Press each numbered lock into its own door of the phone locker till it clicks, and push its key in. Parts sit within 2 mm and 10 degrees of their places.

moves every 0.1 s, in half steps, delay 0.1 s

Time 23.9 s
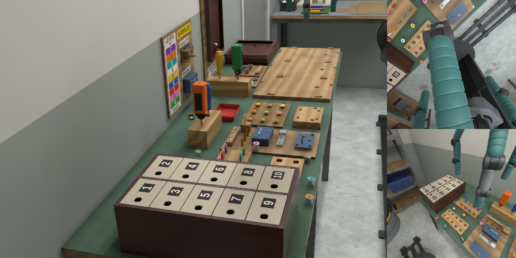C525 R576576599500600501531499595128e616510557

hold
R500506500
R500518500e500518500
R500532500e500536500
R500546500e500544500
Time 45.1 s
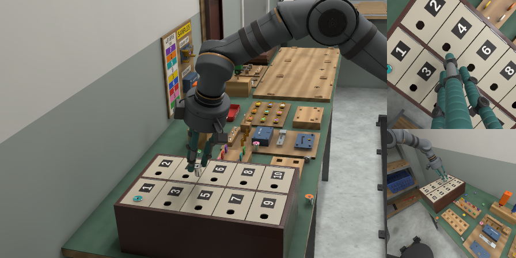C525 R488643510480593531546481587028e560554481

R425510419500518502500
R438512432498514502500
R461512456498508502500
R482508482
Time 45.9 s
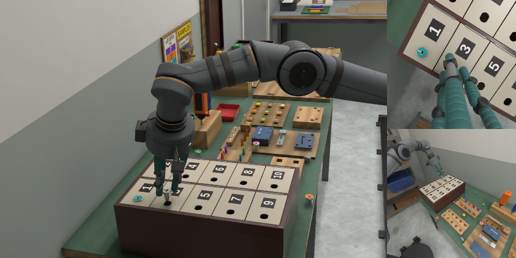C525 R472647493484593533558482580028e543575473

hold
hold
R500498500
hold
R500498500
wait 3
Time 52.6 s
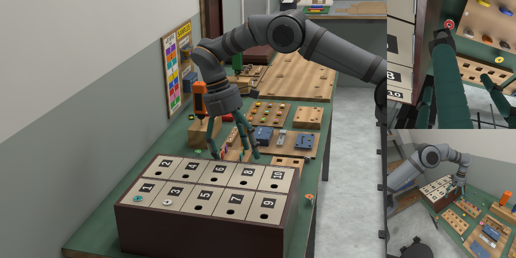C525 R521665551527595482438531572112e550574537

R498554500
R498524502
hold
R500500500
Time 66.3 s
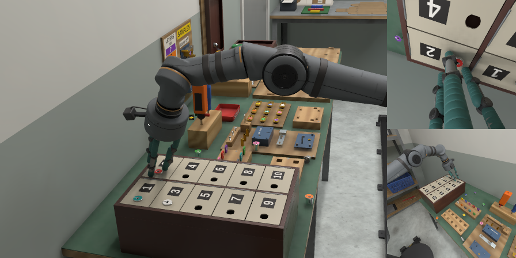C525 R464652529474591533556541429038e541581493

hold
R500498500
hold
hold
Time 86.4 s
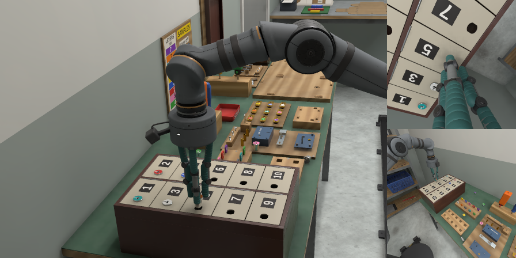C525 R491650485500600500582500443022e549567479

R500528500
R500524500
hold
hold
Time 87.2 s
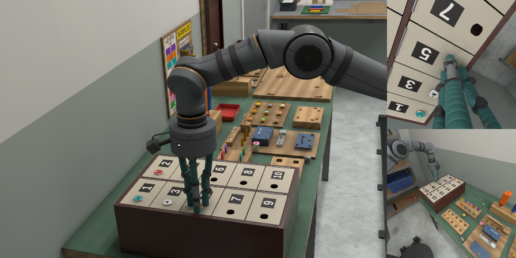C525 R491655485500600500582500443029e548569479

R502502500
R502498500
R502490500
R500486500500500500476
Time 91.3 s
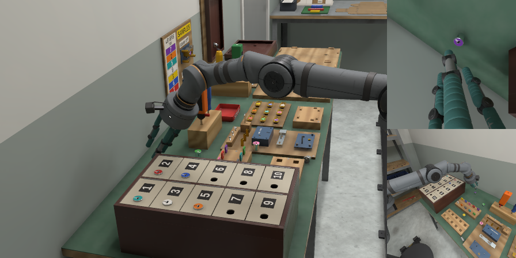C525 R459670582450583527572557460040e545598530

R496552502505498510500
R498526496
hold
hold
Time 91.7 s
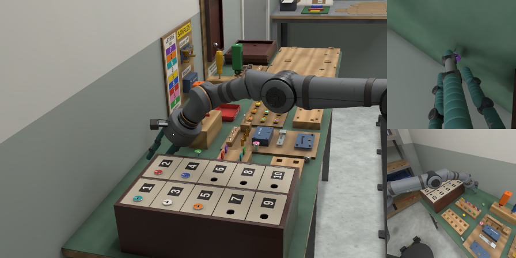C525 R458679582446579529569562463040e546608529

hold
R498502504
R497504508
R495504511
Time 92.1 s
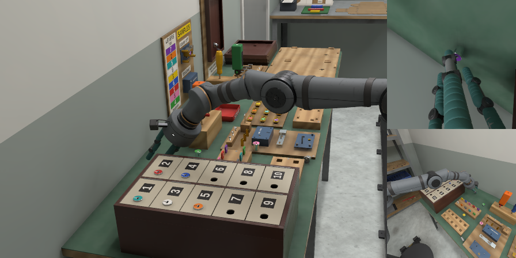C525 R458680583446579529570561463040e546608531

R495506509
R498512504
R500518502
R498516498
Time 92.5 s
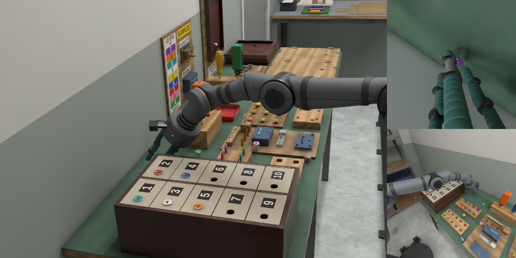C525 R457682585446579529570561463040e545610532

R500512500500500500486
hold
hold
hold
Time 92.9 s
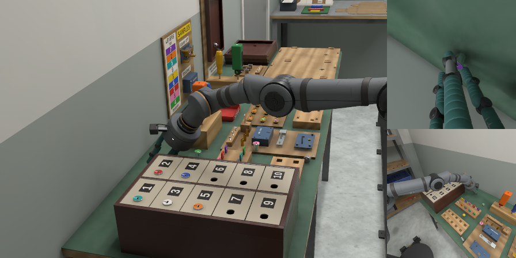C525 R457684585446579529570561463033e546611533

hold
hold
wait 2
R498484500500496500500
R500464498500488500500
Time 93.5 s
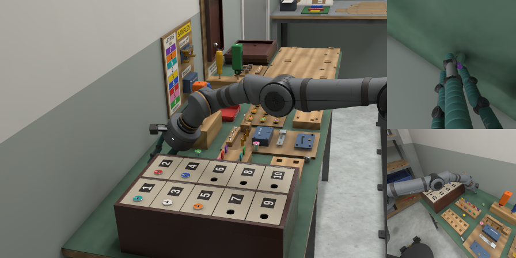C525 R457684585446579529570561463028e545611533

R505432491500470500500
R508404483500450500500e521444524
R517390468500440502500
R525394453500438502500
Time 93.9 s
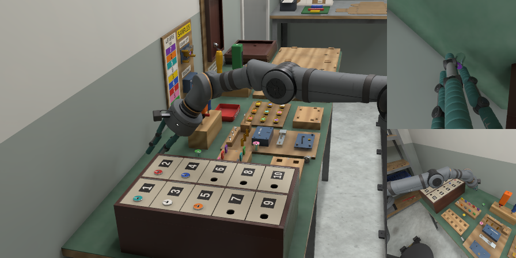C525 R458667582440579514577562483028e550599536

R535410434498438500500
R546426419498440498500
R557444409498440500500
R562460401498438500500
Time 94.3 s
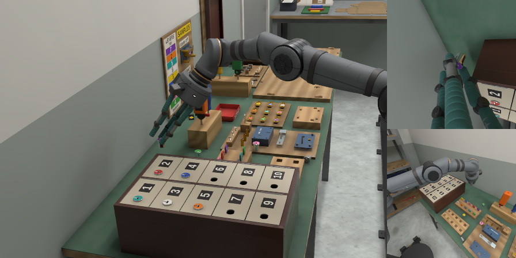C525 R467649567440579486576562518028e555586536

R566478398500438498500
R565490396500438498500
R567494396498438498500
R569496396498438496500
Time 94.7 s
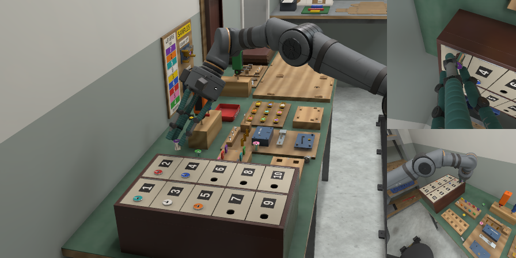C525 R481644545451579462560562551028e558577532

R570500398500438496500
R570502400500438498500e491484473
R563506409498444498500
R552510426498454496500
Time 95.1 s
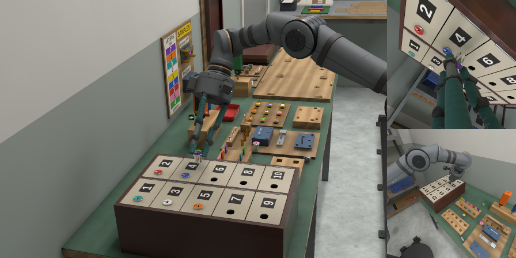C525 R495644524473579445532561572028e558573525

R533512454500470496500
R516512480500484498500
R507506491
hold
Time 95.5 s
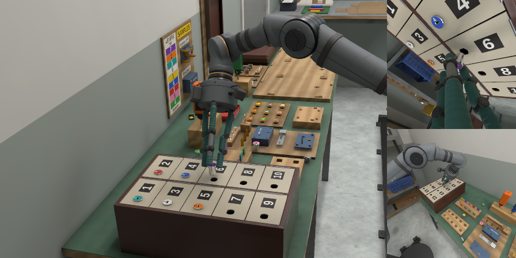C525 R501646515485579440519562577028e556572523

hold
hold
R502510500
R502518500
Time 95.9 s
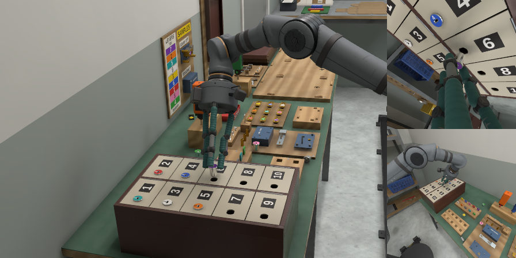C525 R501647515485579440519562577028e556573523

R500522498
R500524500
R500524500
R500518500
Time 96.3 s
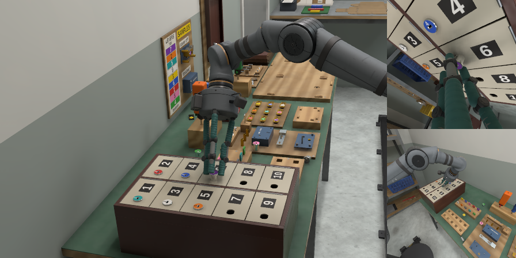C525 R501652515485579440519562576028e556575524

R500510500
R500504500
hold
hold
R500502500500500500509
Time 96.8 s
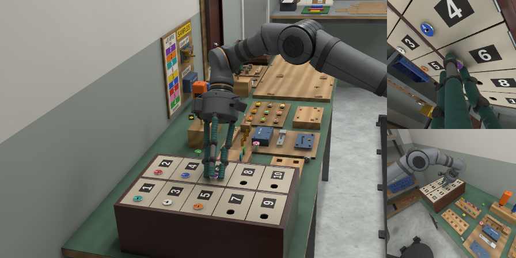C525 R501653515485579440519562576028e555576524

hold
hold
hold
R500500500
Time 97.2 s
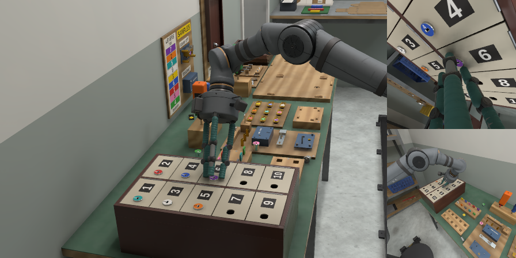C525 R501653515485579440519562576036e556576524

R500492500
R500490500500500498471
hold
hold
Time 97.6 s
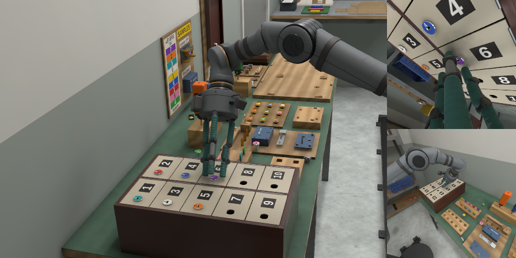C525 R501651515485579440519562576030e555575524

hold
hold
hold
hold
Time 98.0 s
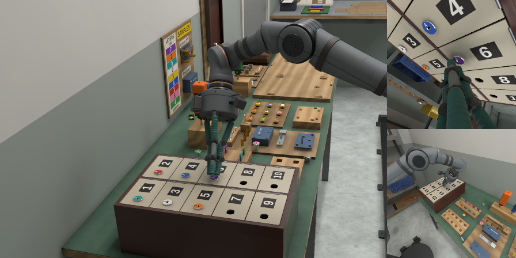C525 R501651515485579440519562576005e555575524

hold
R500506500
R500516500
R500522500
R500524500
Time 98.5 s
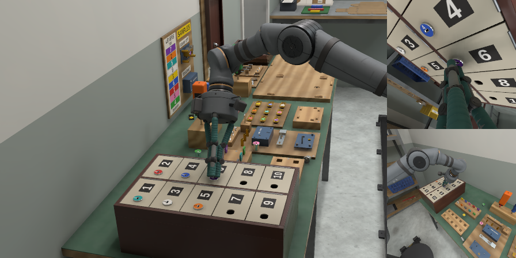C525 R501653515485578440519562576005e555576524

R500530500
R500536500
R500536500
R500536500504498498500
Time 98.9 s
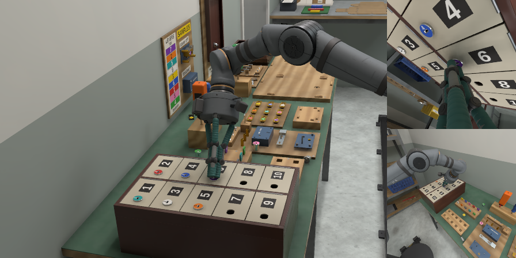C525 R501653515484577439519563575004e555577525

hold
hold
R498524500
R500510502
R503492508506502495500
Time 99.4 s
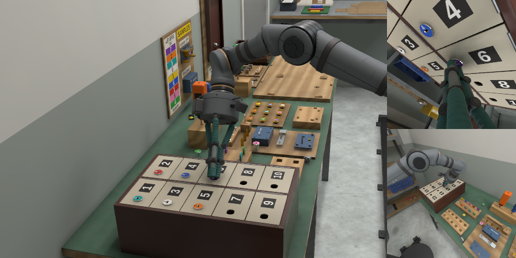C525 R501653515485578439519562576005e555576524

R510478523507506491530
R530478555512516485500e517482506
R546494588518524480500
R551512603522528478500
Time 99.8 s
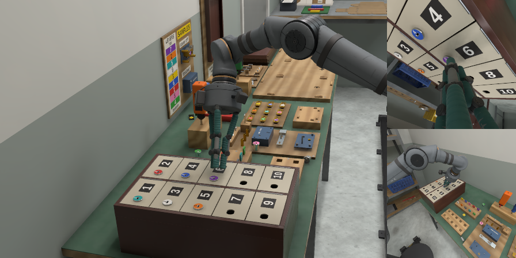C525 R507650526487585449534553578021e559572526

R554522607522530478500
R554528609522530478500
R556530607524532479500
R554534607524532481500
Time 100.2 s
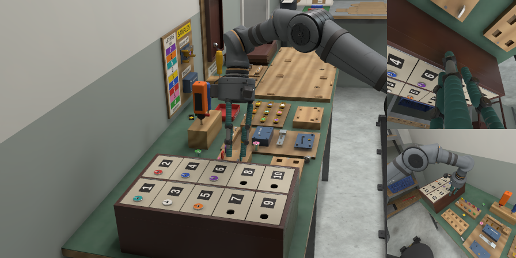C525 R519656550491594466559532574035e563571532

R553538605524532483500e518518522
R551546603527534485500e518530514
R546556596527534487500e513532513
R539568580525532489500e509540509
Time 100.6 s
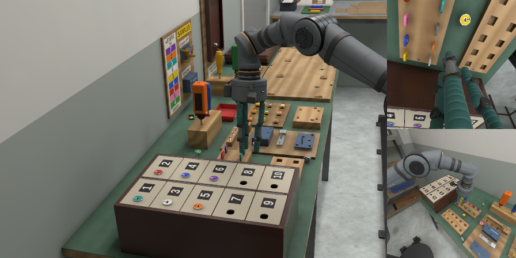C525 R530664570496598483577514562035e566575536

R531576565523530491500
R518566538519524494500
R508546515514514497500
R500524502508506499500
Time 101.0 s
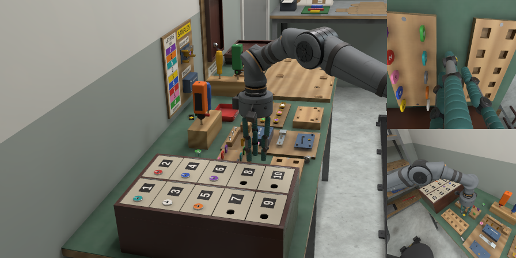C525 R536679582500600499589501546035e568585537

hold
hold
R500500500
R500502498
R502512496
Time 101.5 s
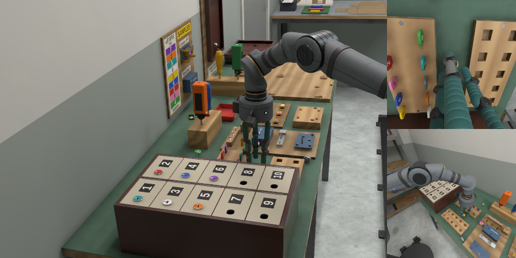C525 R536680582500600500589500545035e568586536

R504522496
R502522498
R500516498500500500465
hold
